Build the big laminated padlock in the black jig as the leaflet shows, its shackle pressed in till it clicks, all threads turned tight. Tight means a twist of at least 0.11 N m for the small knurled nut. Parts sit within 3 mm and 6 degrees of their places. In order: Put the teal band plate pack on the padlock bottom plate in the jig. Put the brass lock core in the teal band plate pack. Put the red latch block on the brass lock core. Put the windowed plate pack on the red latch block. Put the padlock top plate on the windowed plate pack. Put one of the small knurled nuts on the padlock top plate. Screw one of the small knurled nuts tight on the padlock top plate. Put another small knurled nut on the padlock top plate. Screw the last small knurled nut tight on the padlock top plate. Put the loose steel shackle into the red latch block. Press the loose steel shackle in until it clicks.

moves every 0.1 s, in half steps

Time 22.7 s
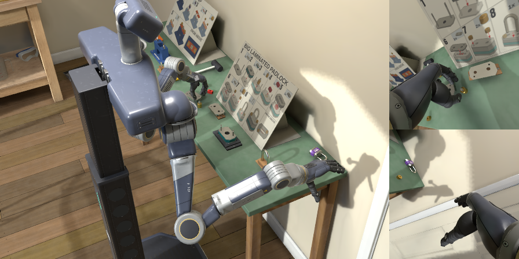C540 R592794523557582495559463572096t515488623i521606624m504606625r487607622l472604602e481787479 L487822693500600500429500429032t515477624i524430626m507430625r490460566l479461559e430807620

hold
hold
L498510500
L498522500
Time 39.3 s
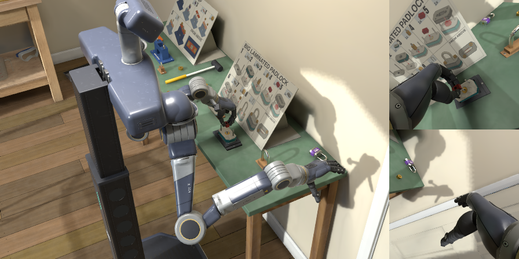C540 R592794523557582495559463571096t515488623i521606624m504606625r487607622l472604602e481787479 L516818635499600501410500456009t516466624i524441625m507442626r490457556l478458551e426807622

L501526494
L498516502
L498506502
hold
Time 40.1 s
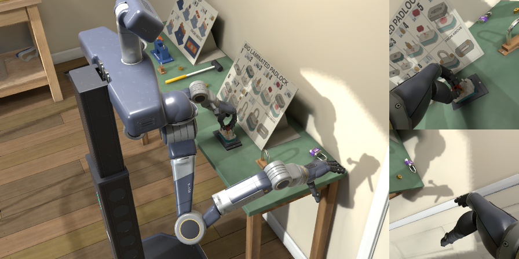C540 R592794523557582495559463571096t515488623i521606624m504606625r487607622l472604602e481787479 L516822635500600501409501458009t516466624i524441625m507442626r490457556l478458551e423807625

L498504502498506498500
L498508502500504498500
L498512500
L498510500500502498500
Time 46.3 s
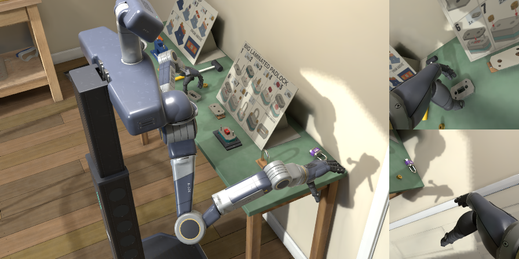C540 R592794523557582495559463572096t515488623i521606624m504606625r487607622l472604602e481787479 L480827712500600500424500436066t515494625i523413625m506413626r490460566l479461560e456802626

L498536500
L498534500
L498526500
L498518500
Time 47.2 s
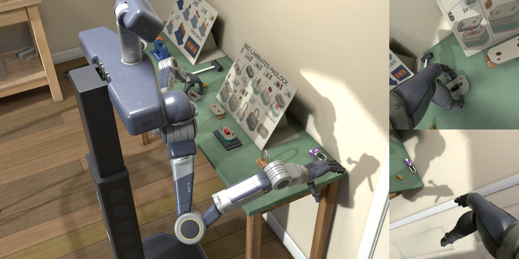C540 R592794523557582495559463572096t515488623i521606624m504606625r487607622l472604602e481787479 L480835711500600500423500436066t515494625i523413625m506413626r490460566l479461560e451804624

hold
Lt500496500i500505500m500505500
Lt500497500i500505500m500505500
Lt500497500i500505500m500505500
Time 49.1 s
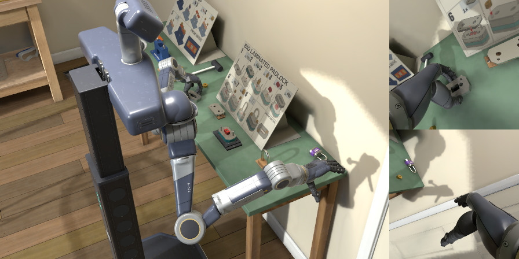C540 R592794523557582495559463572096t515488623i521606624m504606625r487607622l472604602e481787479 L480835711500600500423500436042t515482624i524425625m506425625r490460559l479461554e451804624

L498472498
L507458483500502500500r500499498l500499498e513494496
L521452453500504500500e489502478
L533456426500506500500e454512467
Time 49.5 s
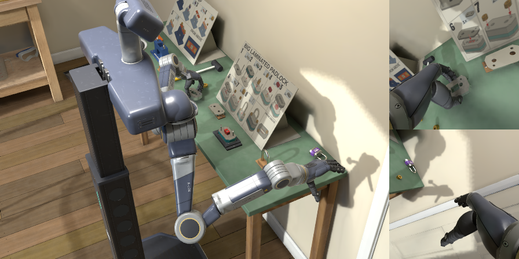C540 R592794523557582495559463572096t515488623i521606624m504606625r487607622l472604602e481787479 L482828707500600500423500437042t515482624i524425625m506425626r491460557l479460552e451804622

L537462413500508500500i499515497r499498499l500499499e426516469
L540468407498508500500e405514484
L542472407498508500500e396510507
L542476407498508500500e407504524
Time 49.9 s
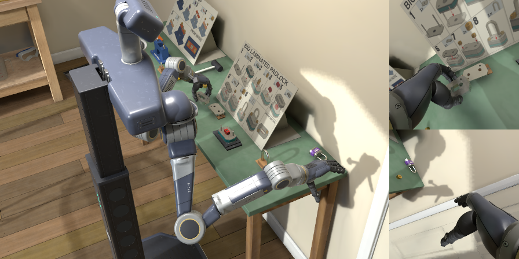C540 R592794523557582495559463571096t515488623i521606624m504606625r487607622l472604602e481787479 L492821687500600500419500441042t515482624i524425625m506425626r490458556l478459551e430807619

L543476405498508498500e435500529
L545474406500510498500
L543474405500508500500
L543474403498508500500
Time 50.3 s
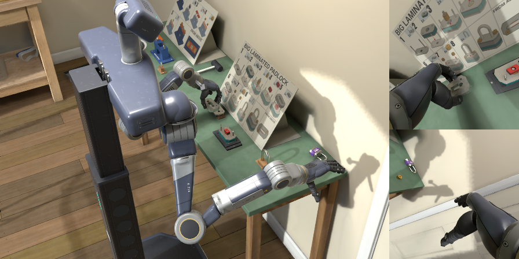C540 R592794523557582495559463572096t515488623i521606624m504606625r487607622l472604602e481787479 L501816667500600501415500447042t515482624i524425625m506425626r490458556l478459551e421807624

L543474405498508500500
L542476407500510500500
L543478405500510500500
L539488415498508500500
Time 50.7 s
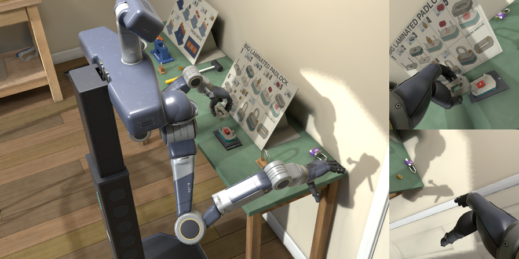C540 R592794523557582495559463572096t515488623i521606624m504606625r487607622l472604602e481787479 L511812646500600500412500453042t515482624i524425625m506425626r490458556l478459551e428807620

L531500430498506500500
L519514454
L507522483
L498520500
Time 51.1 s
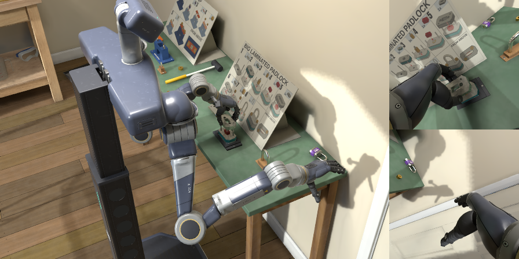C540 R592794523557582495559463571096t515488623i521606624m504606625r487607622l472604602e481787479 L517814635500600500411500455042t515482624i524425625m506425626r490458556l478459551e429807619

L496510501
L498500500500502498500
hold
hold
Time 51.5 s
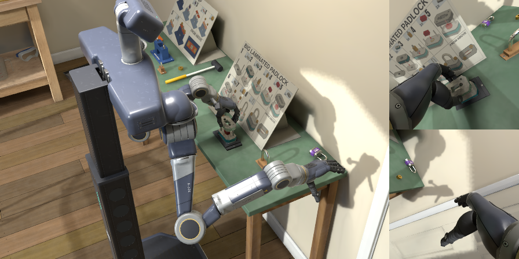C540 R592794523557582495559463572096t515488623i521606624m504606625r487607622l472604602e481787479 L517816635500600500410500455042t515482624i524425625m506425626r490458556l478459551e427807621

L496500501
L498504502
L498508500502500502500
L498510500
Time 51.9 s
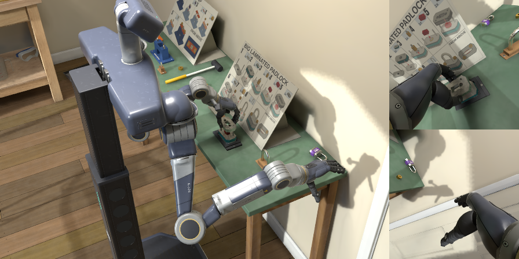C540 R592794523557582495559463572096t515488623i521606624m504606625r487607622l472604602e481787479 L517817635500600501410500455042t515482624i524425625m506425626r490458556l478459551e427807621

L498508500
L498506502
L496504501
L496502501
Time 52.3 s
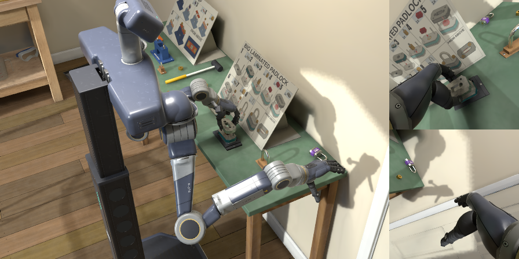C540 R592794523557582495559463571096t515488623i521606624m504606625r487607622l472604602e481787479 L517819635499600501410500455042t515482624i524425625m506425626r490458556l478459551e426807622

hold
hold
hold
L498498500
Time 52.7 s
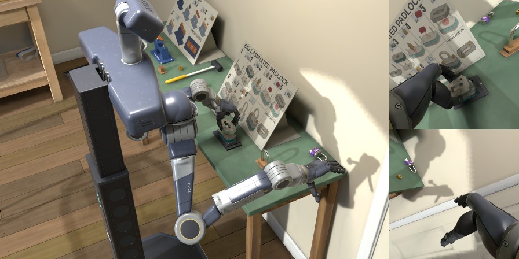C540 R592794523557582495559463571096t515488623i521606624m504606625r487607622l472604602e481787479 L517820635499600501410500455042t515482624i524425625m506425626r490458556l478459551e425807623

L498502500
L498506502
L498508502
L498508502
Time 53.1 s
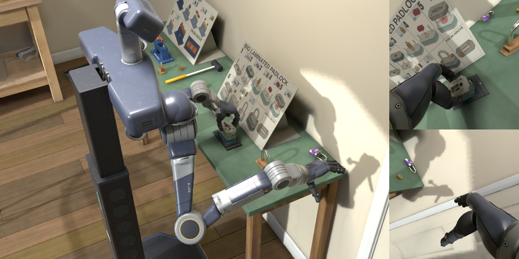C540 R592794523557582495559463572096t515488623i521606624m504606625r487607622l472604602e481787479 L517821635499600501410500455042t515482624i524425625m506425626r490458556l478459551e425807624

L496508499
L496512501
L498510502
L498508500
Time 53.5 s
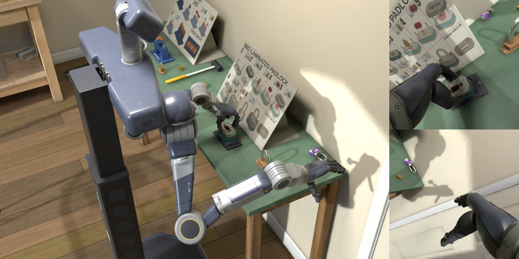C540 R592794523557582495559463572096t515488623i521606624m504606625r487607622l472604602e481787479 L517824635499600501411500455042t515482624i524425625m506425626r490458556l478459551e423807625

L498508500
L498508500
L498508500
L496504501
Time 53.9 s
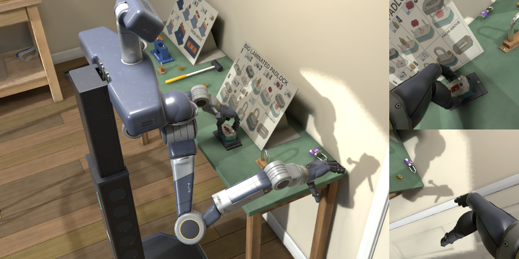C540 R592794523557582495559463571096t515488623i521606624m504606625r487607622l472604602e481787479 L517827635499600501410500455042t515482624i524425625m506425626r490458556l478459551e422807626

L496500501
hold
Lt503471492i498515496m500515495r500499500
Lt503472493i498515497
L498500502t501486498i499507499m500507498
Lt499500500i501500500m499500500r500501500
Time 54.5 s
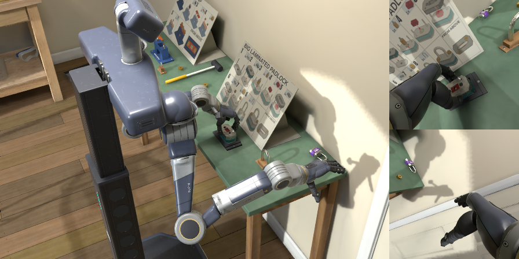C540 R592794523557582495559463571096t515488623i521606624m504606625r487607622l472604602e481787479 L517827635499600501410500456043t515483625i523425625m506425626r490457556l478459551e421807626

Lt500502500i501498500m500498500
Lt500502500i500497500m500497500
Lt500503500i500496500m500496500
L498500500t500508500i500492500m500492500r500501502l500501501
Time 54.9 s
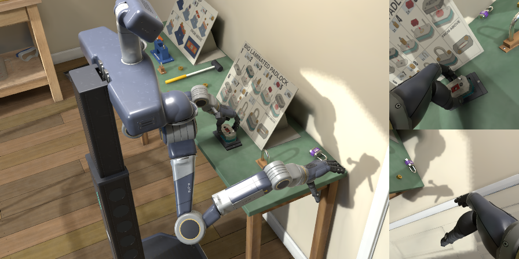C540 R592794523557582495559463571096t515488623i521606624m504606625r487607622l472604602e481787479 L517827635499600501411500455051t515487625i524421626m506420626r490458556l478459551e421807626

Lr500501504l501502505
Lt500504500l500501504
Lr500501506l500501503
Lt500499500l500500502
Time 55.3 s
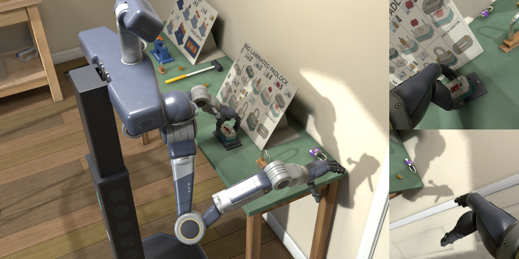C540 R592794523557582495559463571096t515488623i521606624m504606625r487607622l472604602e481787479 L517827635499600501410500455062t515492625i524415625m506415626r490460562l478461555e421807626

Lr500500504
Lr500500502l501500502
Lr500500502
Ll500500502
Li499501500m500501500l500500502
L498490502t500496500i499502500m500502500
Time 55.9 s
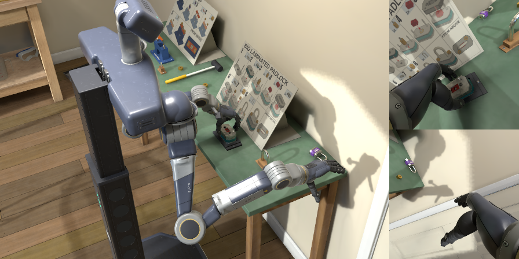C540 R592794523557582495559463571096t515488623i521606624m504606625r487607622l472604602e481787479 L517827635499600501410500455061t515491625i524415625m506415626r490460566l478461559e421807626

L498474502t501485499i499507500m500508499r500500498l501500499
L495454507500500498500t500495500i500503500m500503499r500500499l501500500
L493438519501500496500t500503500i501500500m500499500r500500501l500500501
L488440543503500490500m500497500r500500501
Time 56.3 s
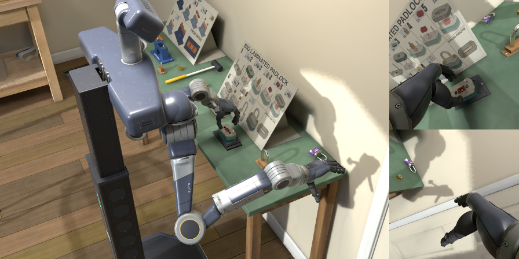C540 R592794523557582495559463571096t515488623i521606624m504606625r487607622l472604602e481787479 L516818637501600501410501455050t515485625i524419626m506419625r490460565l479461559e425807623

L479456570506502487500
L475474587506502487500i500499500
L476486593504500488500
L478494594
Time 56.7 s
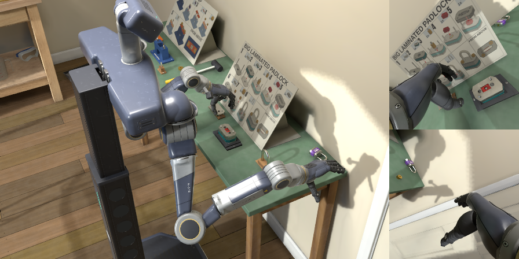C540 R592794523557582495559463572096t515488623i521606624m504606625r487607622l472604602e481787479 L512811654510599505411511456056t515489625i524418626m506418625r490460566l479461560e422807624

L478502592500502502500
L480510592497502508500e601496446
L482518592494500513500e635484452
L485528573494502515500e608480480
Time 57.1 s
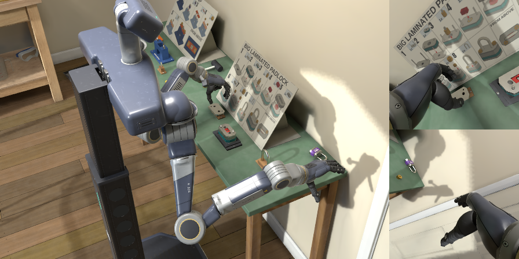C540 R592794523557582495559463571096t515488623i521606624m504606625r487607622l472604602e481787479 L508813674505600501410505457056t515489625i524418626m506418625r490460566l479461560e441806615

L488536553499502510500e554488502
L492538529499500506500e508500503
L492532511e485504504
L495520503
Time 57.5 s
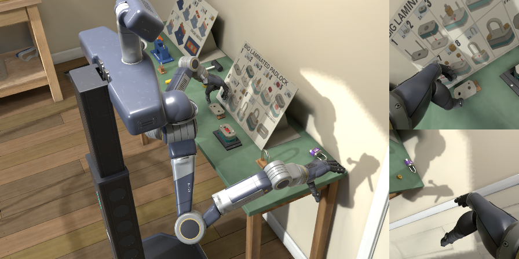C540 R592794523557582495559463572096t515488623i521606624m504606625r487607622l472604602e481787479 L506821682500600500410500457056t515489625i524418626m506418625r490460566l479461560e447804615

L498510500
hold
hold
L498500500
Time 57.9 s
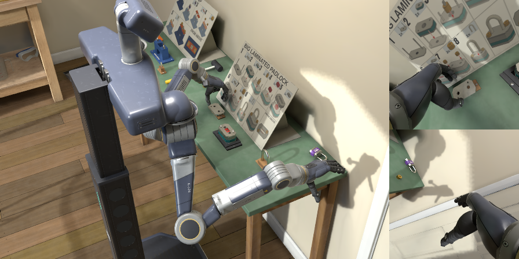C540 R592794523557582495559463571096t515488623i521606624m504606625r487607622l472604602e481787479 L507822682500600500410500457056t515489625i524418626m506418625r490460566l479461560e446805615

L498510500
L498520500
L498532500
L498538500
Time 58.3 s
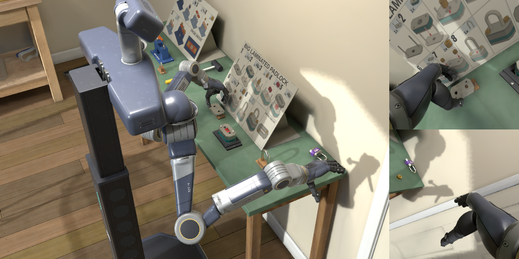C540 R592794523557582495559463571096t515488623i521606624m504606625r487607622l472604602e481787479 L507826682500600500410500457056t515489625i524418626m506418625r490460566l479461560e442806616

L498534500
L498526500
L498518500
L498512500
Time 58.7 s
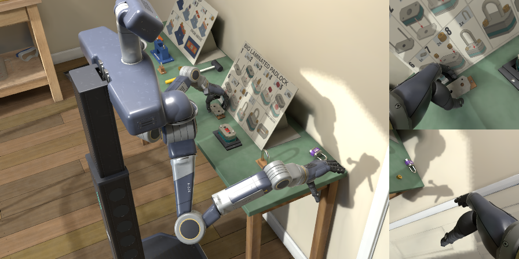C540 R592794523557582495559463572096t515488623i521606624m504606625r487607622l472604602e481787479 L507833682500600500410500457056t515489625i524418626m506418625r490460566l479461560e436806617

hold
hold
hold
Lt500495500i500505500m500505500
hold
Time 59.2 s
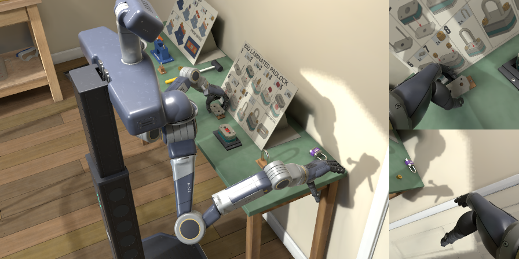C540 R592794523557582495559463572096t515488623i521606624m504606625r487607622l472604602e481787479 L507833682500600500410500457051t515487625i524420626m506420625r490460566l479461560e436807617

Lt500495500i500505500m500505500
Lt500496500i500505500m500505500
Lt500496500i500505500
Li499502500m500501500
Lt500488498i499504499m500503499r500499498l500500498
Lt501481496i499508498m500507498r500500497l501500497
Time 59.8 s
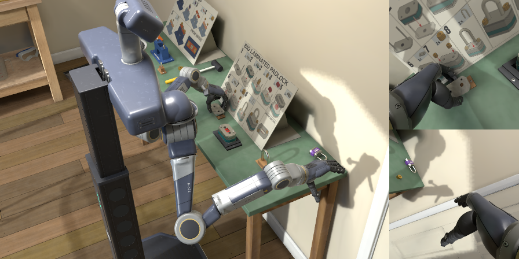C540 R592794523557582495559463572096t515488623i521606624m504606625r487607622l472604602e481787479 L507833682500600500410500457044t515483625i524424626m506424625r490460565l478461559e436807617

Lt501480496i499509498m500508498r500500497
Lt502479496i499512498m500511497r500500497l501499497
Lr500500497
Lr500500497l500500498
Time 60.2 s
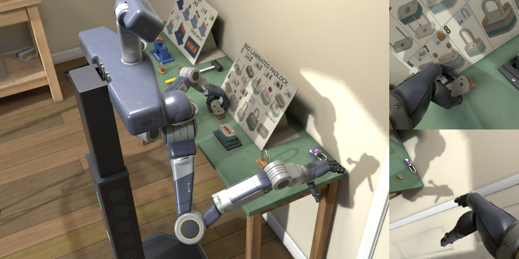C540 R592794523557582495559463572096t515488623i521606624m504606625r487607622l472604602e481787479 L507833682500600500410500457043t515482624i524424625m506424625r490460561l479460555e436807617

Lr500500497l500500498
L498490500
L498474500r500499497l500499498
L501458482
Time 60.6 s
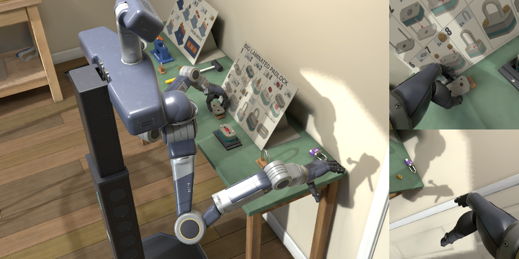C540 R592794523557582495559463572096t515488623i521606624m504606625r487607622l472604602e481787479 L507831682500600500410500457043t515482625i524425625m506424625r490460558l479460553e437806617

L507452453
L513452427r499499499l500499499
L515458411
L514464405
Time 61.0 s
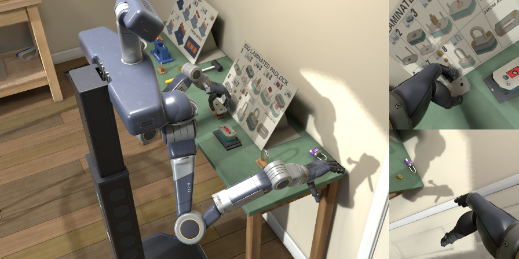C540 R592794523557582495559463572096t515488623i521606624m504606625r487607622l472604602e481787479 L510821667500600500410500457043t515482625i524425625m506424625r490458557l478458552e431807618

L517466403r500498499l500500499
L519468404
L519468402
L516478409
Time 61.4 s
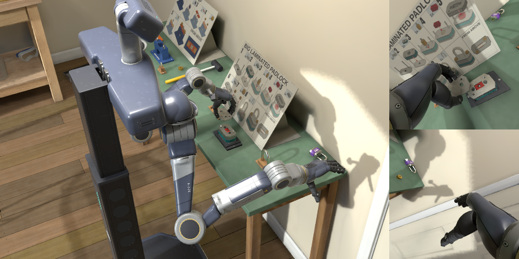C540 R592794523557582495559463572096t515488623i521606624m504606625r487607622l472604602e481787479 L514814646500600500410500457043t515482625i524425625m506424625r490457556l478458551e428807620

L511496427
L507514453
L501524482
L498522500
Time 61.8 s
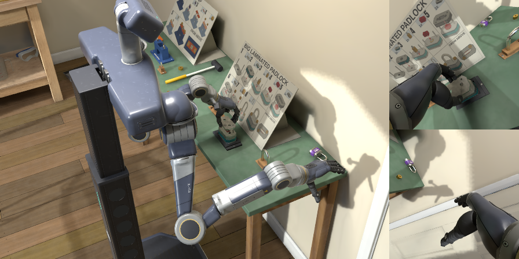C540 R592794523557582495559463571096t515488623i521606624m504606625r487607622l472604602e481787479 L516816635500600500410500457043t515482625i524425625m506424625r490457556l478458551e427807621

L498510502
hold
hold
hold
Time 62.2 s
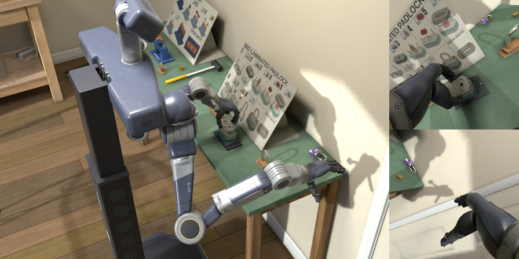C540 R592794523557582495559463572096t515488623i521606624m504606625r487607622l472604602e481787479 L516818635500600500410500457043t515482625i524425625m506424625r490457556l478458551e426807622

L498502502
L498504502
L498508502502498502500
L500510502
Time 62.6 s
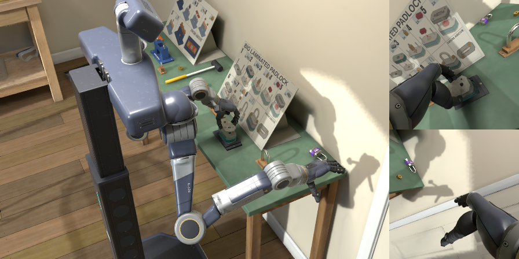C540 R592794523557582495559463571096t515488623i521606624m504606625r487607622l472604602e481787479 L516819635499600500410499457043t515482625i524425625m506424625r490457556l478458551e426807622

L500510502
L498508502
L496504501
L496502499
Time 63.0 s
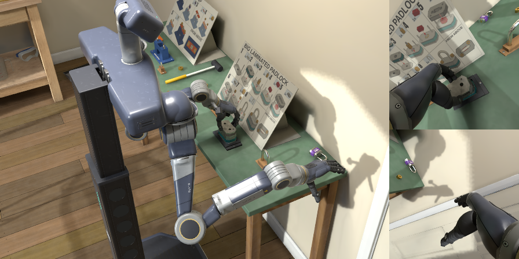C540 R592794523557582495559463571096t515488623i521606624m504606625r487607622l472604602e481787479 L516821635499600501410499456043t515482625i524425625m506424625r490457556l478458551e425807623

L498500500
hold
hold
hold
L498506502
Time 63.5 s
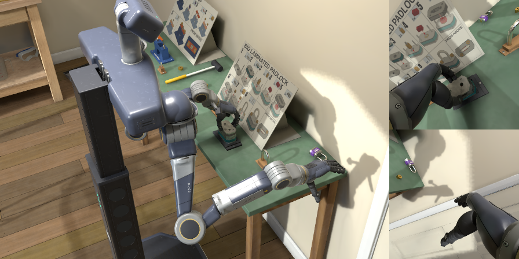C540 R592794523557582495559463571096t515488623i521606624m504606625r487607622l472604602e481787479 L517821635499600501410499456043t515482625i524425625m506424625r490457556l478458551e425807623

L496514501
L496514501
L498510500
L498504500
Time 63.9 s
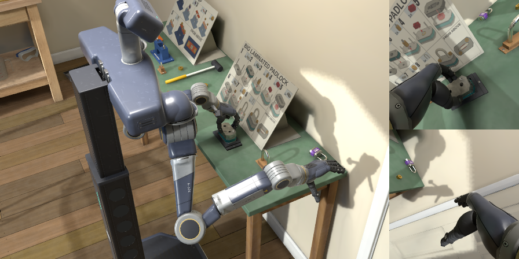C540 R592794523557582495559463572096t515488623i521606624m504606625r487607622l472604602e481787479 L517824635499600501410499456043t515482625i524425625m506424625r490457556l478458551e423807625

hold
hold
Lt501484497i500508499m499508498
Lt500495500i500503500m500503500
Lt500501500i500499500m500499500
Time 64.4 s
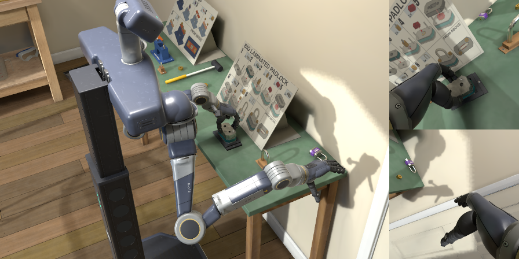C540 R592794523557582495559463571096t515488623i521606624m504606625r487607622l472604602e481787479 L517824635499600501410499456044t515483625i524424626m506424625r490457556l478458551e423807625

Lt500502500i500498500m500498500
Lt500503500i500497500m500497500
L498500502t500504500i500496500m500496500
Lt500507500i500493500m500494500r500502503l500501504
Lm500495500r500504505l500501503
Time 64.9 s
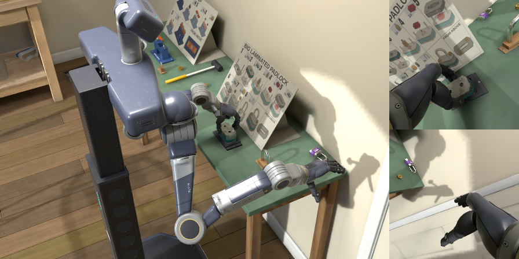C540 R592794523557582495559463571096t515488623i521606624m504606625r487607622l472604602e481787479 L517824635499600501410499456055t515488625i524418626m506419625r490457557l478459552e423807625

Lt500503500r500501505l501502505
Lr500500503l500500503
Lm500499500r500500502l500499503
Lr500500502l500500502
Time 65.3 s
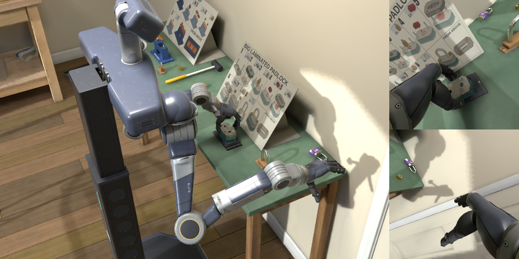C540 R592794523557582495559463571096t515488623i521606624m504606625r487607622l472604602e481787479 L517824635499600501410499456061t515491625i524415625m506415625r490459562l478459557e423807625

Lr500500502
Lr500500502
Lr500500502l501500501
L498496500r500500502
L498480500
L498464502l500501501
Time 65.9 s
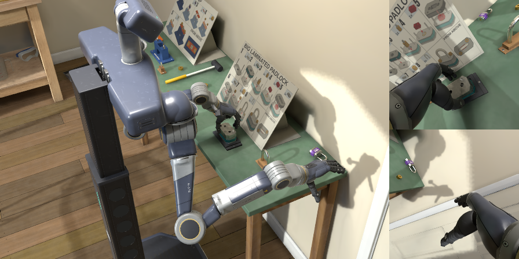C540 R592794523557582495559463572096t515488623i521606624m504606625r487607622l472604602e481787479 L517823635499600501410499456061t515491625i524415625m506415625r490459565l479460559e424807624

L498458502
L498464500
L498480500
L496494501e506500487
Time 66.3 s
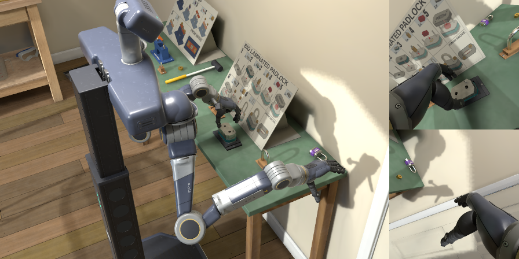C540 R592794523557582495559463571096t515488623i521606624m504606625r487607622l472604602e481787479 L517816635499600501410499456061t515491625i524415625m506415625r490459566l478461559e428807620

Le501500490
hold
hold
hold
Lt500502500i499497500m500505499
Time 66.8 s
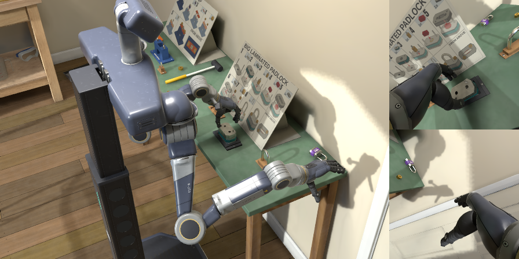C540 R592794523557582495559463572096t515488623i521606624m504606625r487607622l472604602e481788479 L516816635499600501410499456061t515492625i524415625m506415625r490459566l478461559e428807619

Lt500508501i496490501m499519490
Lt500515500i494484500m499537470
Lt500517498i494484498m500533456
Lt500512497i495491497m501518463
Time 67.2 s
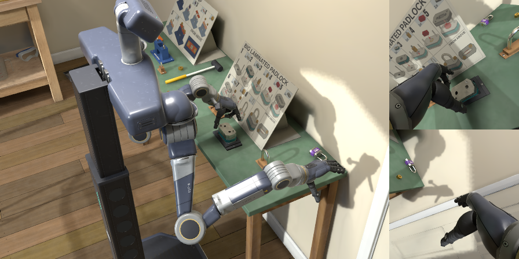C540 R592794523557582495559463571096t515488623i521606624m504606625r487607622l472604602e481788479 L516816635499600501410499456067t515508624i518396625m506455586r490459566l478461559e428807619

Lt500506498
hold
Lm500500498
hold
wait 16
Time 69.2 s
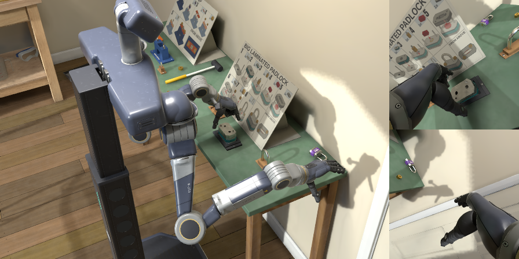C540 R592794523557582495559463571096t515488623i521606624m504606625r487607622l472604602e481788479 L516816635499600501410499456069t515512623i516399625m506456574r490459566l478461559e428807619

L495484503t500489501i499505500
L490470513500504500500t500484500i499511500
L472474536500514500500t500484496
L452488562500524500500t500487489i500505498
